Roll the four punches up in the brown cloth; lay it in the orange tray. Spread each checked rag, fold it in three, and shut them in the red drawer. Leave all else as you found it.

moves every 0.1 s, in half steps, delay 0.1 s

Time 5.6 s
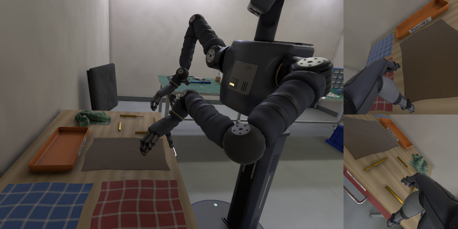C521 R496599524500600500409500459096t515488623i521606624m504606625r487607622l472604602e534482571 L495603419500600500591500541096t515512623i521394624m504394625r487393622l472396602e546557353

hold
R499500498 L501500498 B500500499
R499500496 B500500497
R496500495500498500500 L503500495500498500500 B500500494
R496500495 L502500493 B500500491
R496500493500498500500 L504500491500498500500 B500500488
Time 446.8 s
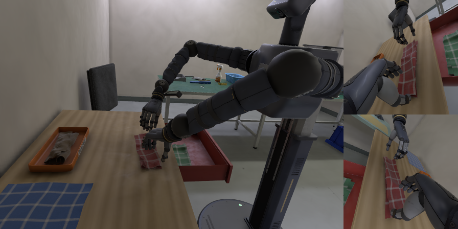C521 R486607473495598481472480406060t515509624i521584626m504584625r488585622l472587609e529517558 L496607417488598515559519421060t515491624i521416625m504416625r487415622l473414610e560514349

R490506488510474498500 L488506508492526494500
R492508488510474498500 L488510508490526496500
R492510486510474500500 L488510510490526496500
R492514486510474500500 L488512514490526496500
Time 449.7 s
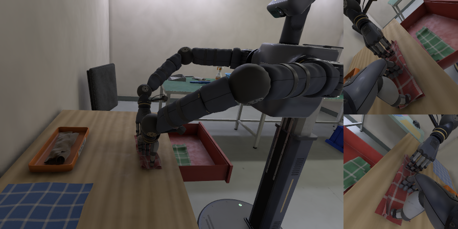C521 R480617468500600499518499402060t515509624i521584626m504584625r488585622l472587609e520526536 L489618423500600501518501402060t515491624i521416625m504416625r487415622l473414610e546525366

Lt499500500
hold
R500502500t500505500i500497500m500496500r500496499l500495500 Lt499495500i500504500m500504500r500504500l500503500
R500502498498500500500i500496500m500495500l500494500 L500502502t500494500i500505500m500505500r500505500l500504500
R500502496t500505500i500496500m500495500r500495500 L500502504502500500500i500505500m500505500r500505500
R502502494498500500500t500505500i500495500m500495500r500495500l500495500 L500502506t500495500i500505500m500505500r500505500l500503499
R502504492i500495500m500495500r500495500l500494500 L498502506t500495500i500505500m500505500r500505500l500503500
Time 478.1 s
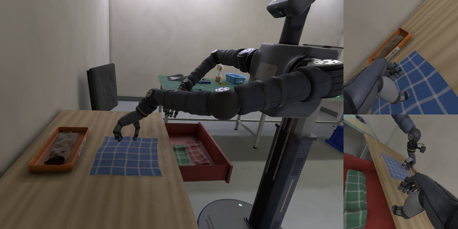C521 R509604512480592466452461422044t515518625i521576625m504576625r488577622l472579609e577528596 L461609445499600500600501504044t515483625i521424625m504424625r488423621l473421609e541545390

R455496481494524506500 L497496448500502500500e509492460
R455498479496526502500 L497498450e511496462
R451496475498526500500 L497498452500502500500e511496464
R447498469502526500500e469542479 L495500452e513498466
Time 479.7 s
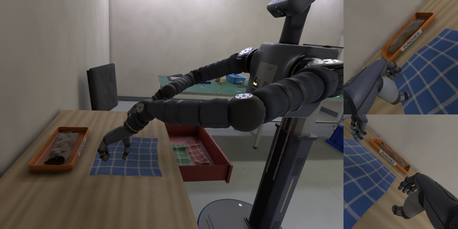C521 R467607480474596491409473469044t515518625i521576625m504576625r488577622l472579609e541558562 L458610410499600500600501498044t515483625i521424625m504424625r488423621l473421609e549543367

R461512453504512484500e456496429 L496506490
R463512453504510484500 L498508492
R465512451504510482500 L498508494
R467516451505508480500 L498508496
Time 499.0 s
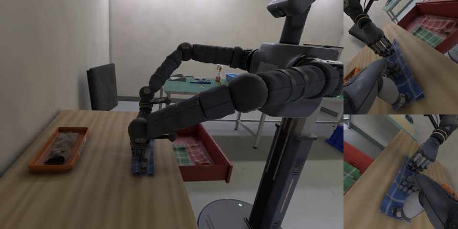C521 R481617458500600498507498400050t515514624i521579625m504579625r487580622l473583610e518520527 L484617412500600502507502400052t515488625i521421626m504421626r488420622l473418610e546530367

R500504494t500504500i500495500m500495500r500495500e500508502 L500502506i500505500m500505500r500505500l500503500
R500502494500500500500i500495500r500495500l500497500e498508500 L500502506t500496500m500505500r500505500l500503500
R500502494t500504500i500495500m500495500r500494500l500494500e500506500 L500502506t500495500i500505500m500505500r500505500l500503500
R500502494t500504500i500495500m500496500r500494500e500508502 L500502506i500505500m500506500r500505500l500503500
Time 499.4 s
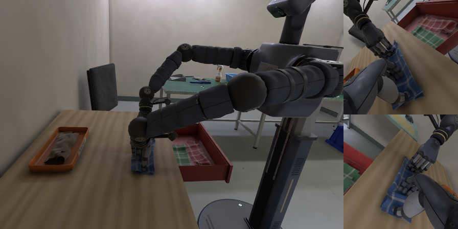C521 R481617457500600498507498400043t515516624i521574625m504575625r487575622l473580609e518522528 L484617414500600502507502400044t515485624i521425626m504426626r488425622l473421610e546530368

R500502492500500500500t500505500i500495500m500496500r500494500e500510502 L500502506500502500500t501495500i500505500m500506500r500505500l500503500e502504500
R500502492i500495500m500496500r500494500l500495500e500510502 L500502506t501495500i500506500m500506500r500505500l500503500e498498506
R500504494t500505500i500495500m500496500r500494500l500495500e500508500 L500502506t501495500i500506500m500506500r500505500l500503500
R500502494t500505500i500494500m500496500r500494500l500495500e500508500 L498502508t500494500i500506500m500506500r500505500l500503500
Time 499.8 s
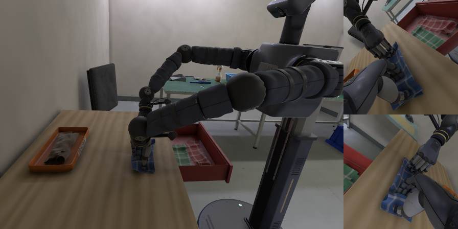C521 R481617455500600499507499400033t515520624i521567626m504569625r487567622l473572609e518523528 L484617415500600502506502400033t515481625i521432626m504433626r488432622l473425610e546530368

R500502494t500505500i500494500m500496500r500494499l500495500e500508500 L500502508t500494500i500506500m500506500r500505500l500504500
R500504492t501506500i500494500m500496500r500494499l500495500e500510500 L500502506t500494500i500506500m500506500r500505500l500504500
R500502492t501506500i500494500m500496501r500494500l500495500e500504498 L500502506t500493500i500506500m500506500r500505500l500504500
R502502494t500506500i500494500m500496501r500495500l500495500 L500502506t500493500i500506500m500506500r500505500l500505500
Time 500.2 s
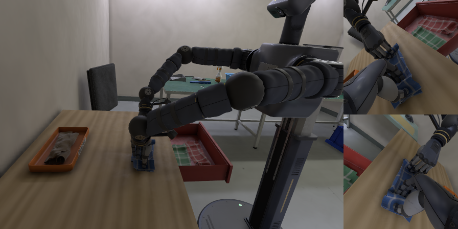C521 R481617454500600499507499400024t515523625i521561626m504564625r487561621l473567609e518524528 L484617416500600502506502400022t515477625i521439626m504439626r488438622l473429610e545530369

R500504494t500507500i500494500m500495500r500495500l500495500 L498504506t500493499i500506499m500506499r500505500l500505500
R500504492t500507500i500493500m500494500r500494500l500495500 L498502506t501492499i500507499m500506499r500505500l500506500
R500504492t500508499i500493499m500494499r500495500l500495500 L500502506t501492499i500506499m500506499r500505500l500506500
R500504492t500509499i500492498m500495500r500495500l500495500 L500502506i500505500m500505500r500505500l500506500
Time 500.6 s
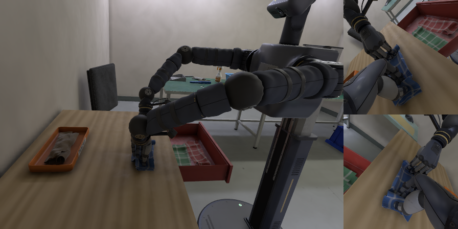C521 R481617453500600499507499400013t515528625i521554627m504558626r487553622l473560609e518524527 L483617418500600502506502400007t515469625i521447625m504447625r488445622l472436610e545530370

R500504494t501504499m500495500r500494500l500495500 L498502504t500494500i500505500m500505500r500506500l500506500
R500504496t501504499i500496499m500495500l500495500 L498502504t500498500i500505499m500505500r500506500l500506500
R500504496m500495500l500495500 Lt501491498m500503499l500511500
Rm500494500l500495500 Lt502482495i499507497m500505497
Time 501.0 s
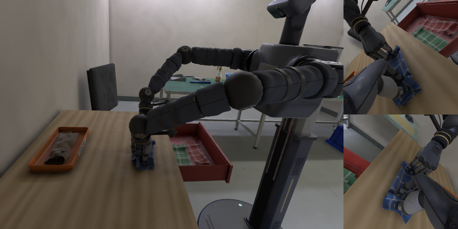C521 R481617452500600499507499400010t514527625i522552626m504553626r487548622l473555609e518524526 L483617419500600502506502400004t515470626i521450625m504450626r487450622l472442610e545530370

Rt502511498i499495498m500499499l500496500 Lt502476492i499510496m500506496
Rt502519496i499491497m500497498 Ll501502499
Rt503525493i498488495m500496497
hold
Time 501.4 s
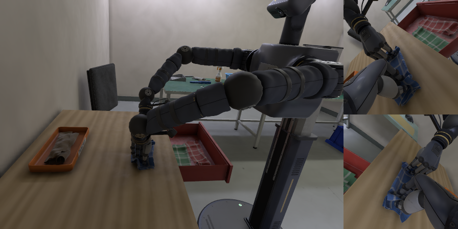C521 R481617452500600499507499400002t514532625i521549625m504550625r487547622l473549609e518524526 L483617419500600502506502400001t515467625i521451625m503451626r487452622l473451609e545530370

hold
Rt503520494
Ri500489496
Rm501495498
Rt503520493
Rt503521493m501494498
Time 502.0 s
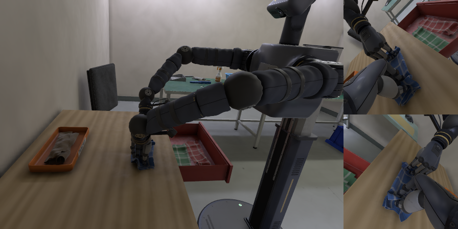C521 R481617451500600498507498400001t514533625i522548625m504549626r487547622l473549609e518525526 L483617419500600502506502400001t515467625i521451625m503451626r487452622l473451609e545530370

hold
R500502502 L500502500
R500498502 L500498500
R500494502t502522493 L500494500
R500490502 L500490500
R500486502 L502486500
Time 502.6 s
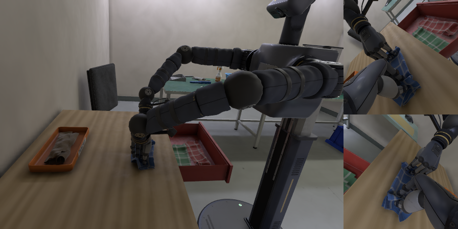C521 R481617452500600498507498400001t514533625i522548625m504549626r487547622l473549609e518524526 L483617419500600502506502400001t515467625i521451625m503451626r487452622l473451609e545529370

R502482502 L502482500
R504482504m500494497 L504482502
R508480508 L508480504
R512478510 L512478506500498500500
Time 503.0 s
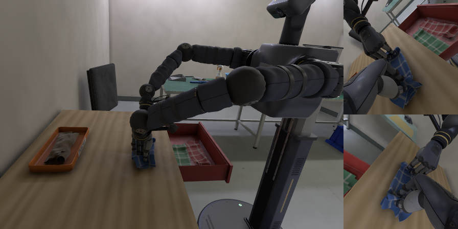C521 R482613453500600498507498400001t514533625i522548625m504549626r487547622l473549609e518521527 L484613419500600502506502400001t515467625i521451625m503451625r487452622l473451609e545527369

R514476512 L516476508
R514476512 L516476508
R510486506 L508486506
L502496502
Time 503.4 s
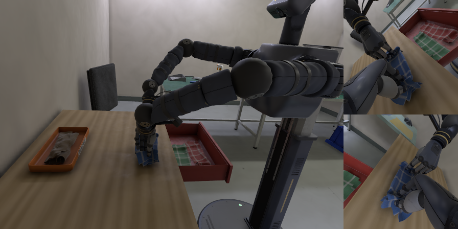C521 R485608455500600498507498400001t514533625i522548625m503549626r487547622l473549609e519516531 L487608421500600502507502400001t515467625i521451625m503451625r487452622l473451609e546521366

hold
hold
hold
R523494525500498500500 L525496523
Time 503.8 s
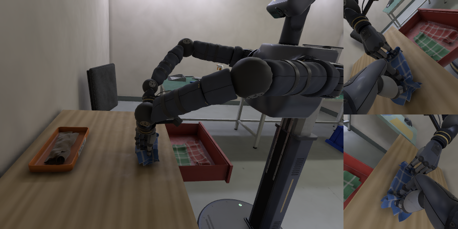C521 R485608455500600498507498400001t514533625i522548625m503549626r487547622l473549609e519515531 L487608421500600502507502400001t515467625i521451625m503451625r487452622l473451609e546521366

R547492547 L549492547
R554492557 L556490558498498500500
R554494557e522482565 L555492555
R553496555e524494567 L555496551
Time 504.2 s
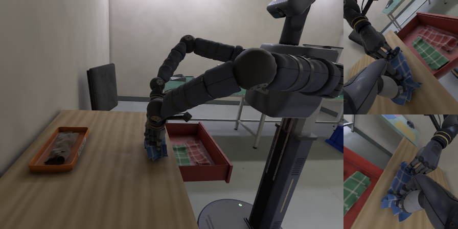C521 R493607463500600498508498400001t514533625i522548625m503549626r487547622l473549609e522511540 L495607429500600501508501400001t515467625i521451625m503451625r487452622l473451609e547516366

R551498551500498498500e526502565 L553498549
R551500551e530504565 L551500549502498500500
R551500551e532508563 L551500551
R551502551502498500500e538510567 L555502551
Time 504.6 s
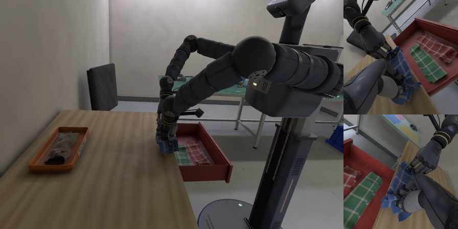C521 R505606476500600498508498400001t514533625i522548625m503549626r487547622l473549609e528511555 L508606442500600502509502400001t515467625i521451625m503451626r487452622l473451609e546510369

R553504553e542516565 L555504551
R555510553e546522565 L557510554500498498500
R553514551500498500500e548528561 L555514551
R547520545e543528549 L549518545
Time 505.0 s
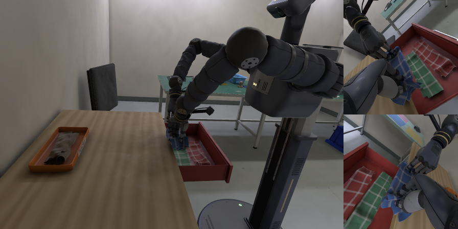C521 R517608487500600498509498400001t514533625i522548625m503549626r487547622l473549609e537514569 L520608453500600502510502400001t515467625i521451625m503451626r487452622l473451609e544505376

R537524539e539530541 L539524537
R525532527e527532529 L525532527500498500500
R516542518e516538514 L516540518e492512518
R508552512e508544504 L510552512
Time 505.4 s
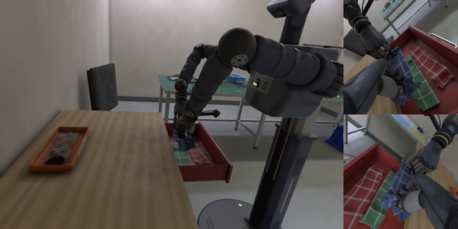C521 R524614495500600498510498401001t514533625i522548625m503549626r487547622l473549609e545521578 L527614461500600502511502401001t515467625i521451625m503451625r487452622l473451609e541505385

R504560508500498500500e504552500 L506562508
R504564506 L504564504
R502562502 L500562500
R500558500 L500558498500500502500
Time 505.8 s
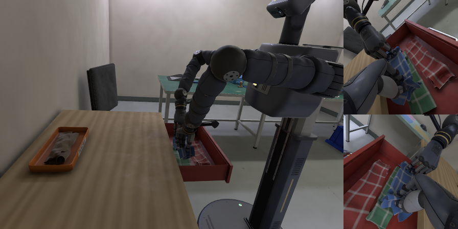C521 R525627497500600498511498401001t514533625i522548625m503549626r487547622l473549609e546531579 L529627463501600502511502401001t515467625i521451625m503451626r487452622l473451609e538516389

R498556500 L500556498
R498548498 L498548502
R500538496 L500538504
R500530492 L500530508
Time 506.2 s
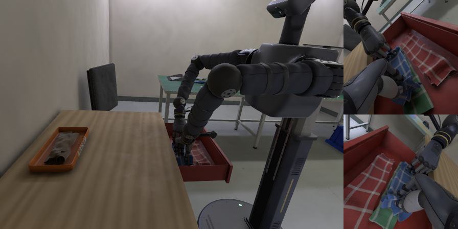C521 R525639496500600498511498401001t514533625i522548625m503549626r487547622l473549609e544538575 L528638463500600502511502401001t515467625i521451625m503451625r487452622l473451609e538528389

R500526490 L500526510
R502522492 L500522508
R502520496 L500520502
R502516500 L500516500
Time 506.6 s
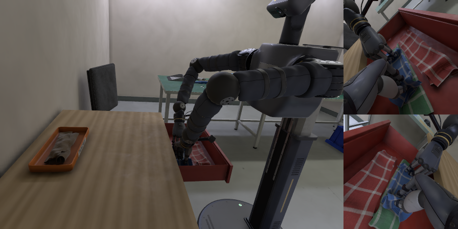C521 R525644495500600498511498401001t514533625i522548625m503549626r487547622l473549609e542542572 L528644464500600502511502401001t515467625i521451625m503451625r487452622l473451609e539534391

R500512504 L500512496
R498508502 L500508496
hold
hold
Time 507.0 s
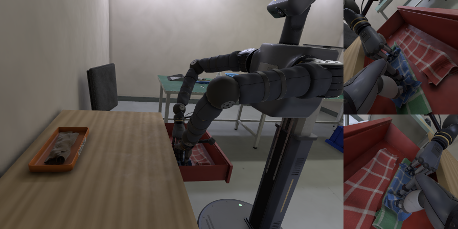C521 R525646495500600498511498401001t514533625i522548625m503549626r487547622l473549609e543544572 L528646464500600502511502401001t515467625i521451625m503452625r488452622l473451609e539537391

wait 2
R500502504t502517494i499494498m501498498r500504500l498503501 L500502496t501483495i499506498m501501499r499496500l498496501
R500502508498500500500t501500499i500512503m500514501r499517502l496513502 L500504492502500500500t500500499i500489502m500485502r499482502l496485503
R500502508t501483499i500526502m500525500r499534502l498527502 L500504492t500517500i500471501m500473502r498465502l498471502
R500502508t501476500i499533500m501528500r500529500l500529500 L500504492t500524500i500470501m500470501r499470499l501471500
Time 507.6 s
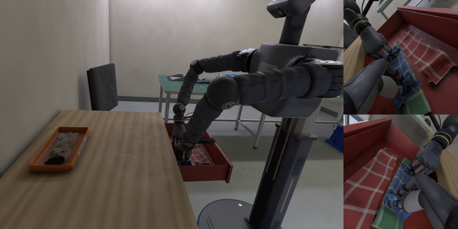C521 R525647496500600498511498401002t514534625i522550626m504552626r487552622l471553610e543545572 L528646463500600502511502401002t515466625i521449626m504448626r487447623l471446610e539537389

R498502508t500474499i498529496r502517498 L500502494t500526499i500473497m501480498r501481498
R498502508t500480498i498522495m501513499r501508498l502510498 L502502494t500519498i500480495m501485497r502493498l502491498
R500502506t500487498i500507498m500506499l502506498 L502502494t500513498i500490497l502495498
R500502504t500497500i501499501 L502500494t500504500i500499500m500497500
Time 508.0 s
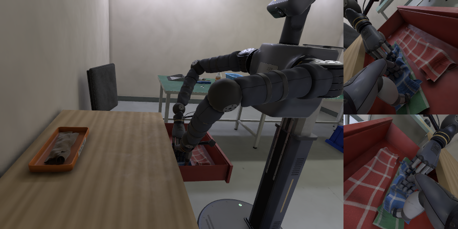C521 R525647497500600497511497401059t515508624i520585624m504580626r488580622l471582610e545545573 L528647462500600502511502401059t515492624i521416625m504419625r487417622l471418610e540538388

R500500504t500502501m500499500r500499499l501500499 L500500494t500498501i500504502r500502500l501500499
R500500506t500511501i500493501m500497500r500495500l500495500 L500500494t500489501i500508501m500503500r500505500l500504500
R500500506t500517500i500492500m500495499 L500500494t500496501i500503501m500502501r500500499l500499500
R498500506t501518499i500490500m500494499r500495500l500495500 L500500494t500496500i500503500m500502500r500503500l500502500
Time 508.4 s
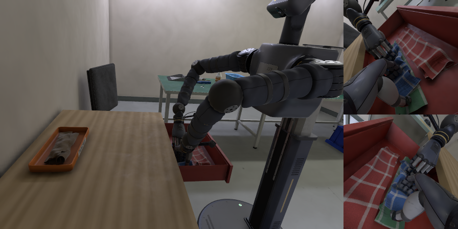C521 R525647498500600497511497401063t515505624i521584625m504582625r487582622l473584609e545545574 L528647461500600502511502401065t515495624i521415625m504415625r488417622l473416609e540538387

R498500506t500511500m500494500r500494500l500495500 L500500492t500491500i500506500m500504500r500504500l500504500
R500500508t500504500i500495500m500494501r500493500l500493500 L502500492t501489499m500504499
R502500508i500497500m500495500r500492500l500493500 L502500492t500492500i500505500m500504500r500505500l500505500
R500500508t500499500i500497500m500495500r500493500l500493500 L502500492i500504500m500505500r500506500l500506500
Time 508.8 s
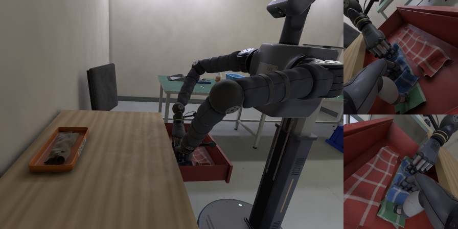C521 R524647500500600497511497401037t516523624i521574625m504575625r487574622l472576609e546545575 L529647459500600502511503401047t515484624i521422625m504420625r488422622l473421609e541538385

R500500506m500496500r500495500l500495500 L500500492r500506500l500506500
R500500506t500498500r500496500l500496500 L500500494i500503500m500504500r500505500l500505500
R500500506m500498500l500497500 L500500494i500503500m500503500r500504500l500504500
R500500506i500499500r500498500 L502500494r500503500
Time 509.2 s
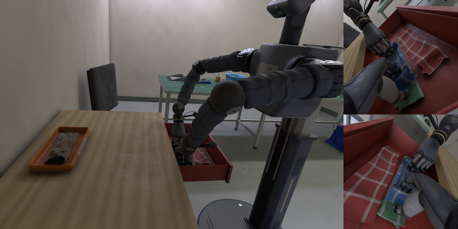C521 R524647501500600497511497401034t516522624i521571625m504570625r487567622l472569609e547545576 L529647458500600502511503401040t515481624i521426625m504424625r488429622l473427609e541538384

R500500506 L502500494t500504500i500495500m500496500r500491500l500492500
Lt500509500i500487500m500491500r500486500l500487500
L500500498i500486500m500491500
R498500502m500499500 L500500498i500493500r500493500
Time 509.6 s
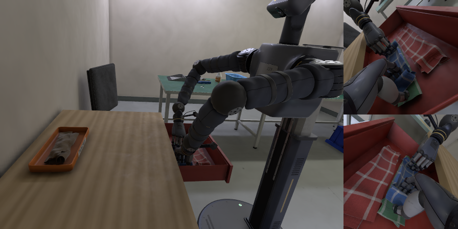C521 R524647502500600497511497401035t515521624i521571625m504569625r487565622l472567609e548545576 L529647456500600502511503401047t515484624i521422625m504422625r488423622l472422609e541538383

Rl500499500 Li500499500l500497500
Rr500499500 Li500502500
Li500502500l500498500
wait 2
R500502500 L500490500506500500500
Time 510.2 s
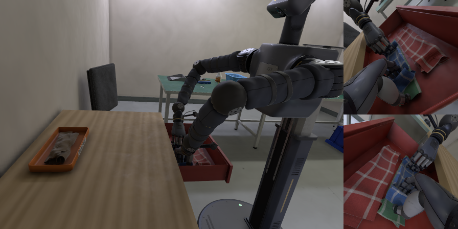C521 R524647503500600497511497401034t516520624i521571625m504569625r487564622l472566609e548545576 L529647456500600502511502401058t515490624i521416625m504416625r487416622l472414609e541538382

Rm500501500r500503500l500503500 L500480500510500500500
Rt500501500i500501500m500502500r500507500l500507500 L500480502512500500500
R502502500m500503500r500508500l500508500 L500484506512500502500
Rm500503500 L498488514510500502500
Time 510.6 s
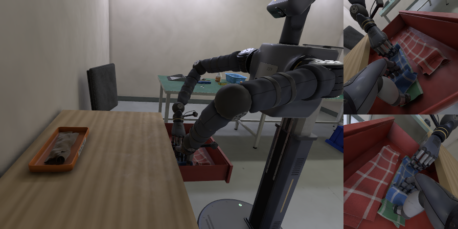C521 R524647503500600497511497401034t516520624i521570625m504569625r487567622l472569609e548545576 L529644457499600508511508401058t515490624i521416625m504416625r487416622l472414609e544540377

R500502500i500501501m500503501 L495490522510500500500
L493494524510500500500e512528492
Ri500501501 L495498522e508524498
Rm499501500 L498506516e504518504
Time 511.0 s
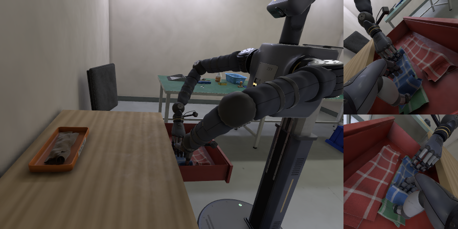C521 R524647503500600497511497401035t516521624i521571626m504572625r487572622l472574609e548545576 L528642461499599516510516402058t515490624i521416625m504416625r487416622l472414609e546544374

L500514512502500500500e502518510
L498516506e502514508
Ri500502499 L500514502e502514506
L500512500e504514502
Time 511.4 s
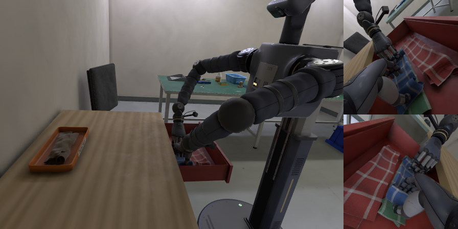C521 R524647503500600497511497401036t516521624i521571626m503572625r487573622l472574609e548545576 L528644464498598517510517402058t515490624i521416625m504416625r487416622l472414609e547548376

L500510500e504512500
Ri500501500r500497500l500498500 Le504508498
Rt500504500i500498500m501499500r500495500l500495500
Rt500509499i500495500m501498500
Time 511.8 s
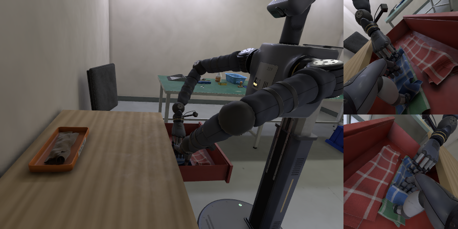C521 R524647503500600497511497401036t516521624i521572625m503572625r487572622l472574609e548545576 L528646464498598517510517402058t515489624i521416625m504416625r487416622l472414609e547550376

Rt500512498i500494499m501497499
Rt500509498i500495499m500497499r500498500l500498500
Rt500503500i500497500r500497500l500497500
Rt500498501m500498501
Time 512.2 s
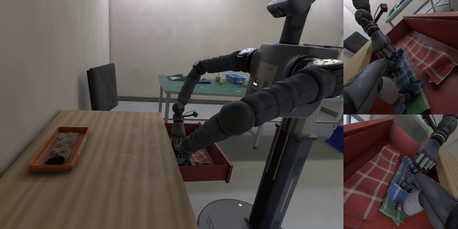C521 R524647503500600497511497401024t516530623i521568625m504570625r487568622l472569609e548545576 L528646464498599517511517402058t515489624i521416625m504416625r487416622l472414609e547550376

Rt500497501i500500501r500497500l500498500
Rt500497501l500498500
Ri500499500m500499500r500497500l500498500 Lt501501500
Rm500499500l500498500
Rl500498500
hold
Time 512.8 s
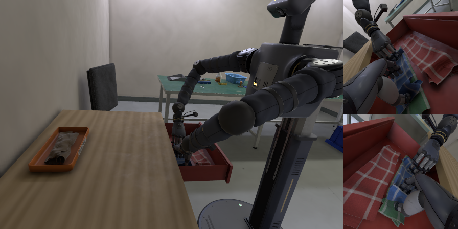C521 R524647503500600497511497401024t515528624i521567625m504568625r487562622l472565609e548545576 L528646464498599517510517402058t515490624i521416625m504416625r487416622l472414609e547550376

Rt500499500 Lt500501500
R500504500
L502502498
L502502492
R500504502 L502504484
L503504478
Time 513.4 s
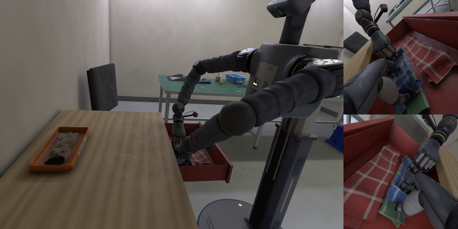C521 R524648503500600497511497401025t515527624i521566625m504567625r487562622l472564609e548545576 L528646463498599517510517402057t515489624i521416625m504416625r487416622l472414609e547550375

L503502476
L503502478t501504501
L501502478
L501502480t500504500
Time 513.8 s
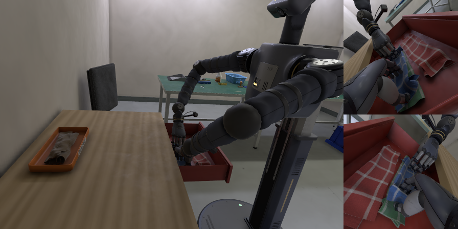C521 R524648503500600497511497401025t515527624i521566625m504567625r487562622l472564609e548545576 L528646458498598517510517402057t515488625i521416625m504416625r487416622l472414609e549550371

L500502484t500504500
L502502490t500505500
hold
Lt500501500
